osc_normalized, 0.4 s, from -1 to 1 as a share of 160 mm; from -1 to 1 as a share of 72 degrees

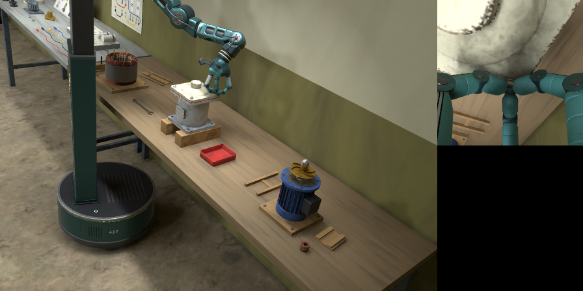R 417 -365 226, 1 0 -100, 97 25 1, 10, tips 0 -14 136, 11 7 136, -11 7 136. Base. Camera -241 -1971 986, 35 79 -51, 94 -33 13

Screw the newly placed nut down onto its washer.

[-0.002, 0.001, -0.003, -0.003, 0.000, 0.647, 0.77, 0.000, -0.011, 0.000, 0.017, 0.012, 0.000, -0.018, 0.012, -0.001, 0.000, 0.000, 0.000]
